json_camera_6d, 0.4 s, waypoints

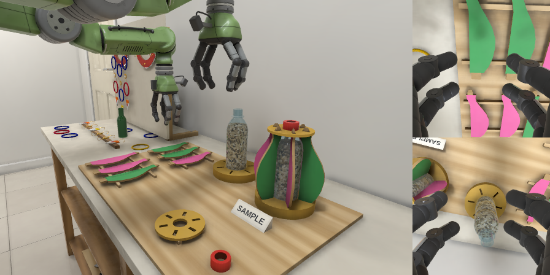R 29 -124 615, -1 97 26, -79 -16 59, 59, tips 18 -42 147, 18 33 146, -18 33 146, -18 -33 146. L -139 -65 924, 0 96 27, 61 21 -76, 49, tips 18 33 146, 18 -32 147, -18 -32 147, -18 33 147. Base. Camera 1066, 1 -96 -27
{"right": {"position": [0.029, -0.124, 0.615], "rotation": [-0.616, 0.199, -0.762, -0.788, -0.163, 0.594], "gripper": 0.059, "thumb": [0.018, -0.042, 0.147], "index": [0.018, 0.033, 0.146], "middle": [-0.018, 0.033, 0.146], "ring": [-0.018, -0.033, 0.146]}, "left": {"position": [-0.139, -0.065, 0.924], "rotation": [0.794, -0.159, 0.587, 0.608, 0.212, -0.765], "gripper": 0.049, "thumb": [0.018, 0.033, 0.146], "index": [0.018, -0.032, 0.147], "middle": [-0.018, -0.032, 0.147], "ring": [-0.018, 0.033, 0.147]}, "base": [0.000, 0.000, 0.000]}

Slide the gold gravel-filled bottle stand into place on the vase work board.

{"right": {"position": [0.021, -0.133, 0.641], "rotation": [-0.611, 0.209, -0.764, -0.792, -0.168, 0.587], "gripper": 0.070, "thumb": [0.018, -0.043, 0.147], "index": [0.018, 0.043, 0.146], "middle": [-0.018, 0.043, 0.146], "ring": [-0.018, -0.043, 0.146]}, "left": {"position": [-0.140, -0.065, 0.924], "rotation": [0.794, -0.158, 0.587, 0.608, 0.212, -0.765], "gripper": 0.050, "thumb": [0.018, 0.033, 0.147], "index": [0.018, -0.032, 0.147], "middle": [-0.018, -0.032, 0.147], "ring": [-0.018, 0.033, 0.147]}, "base": [0.000, 0.000, 0.000]}
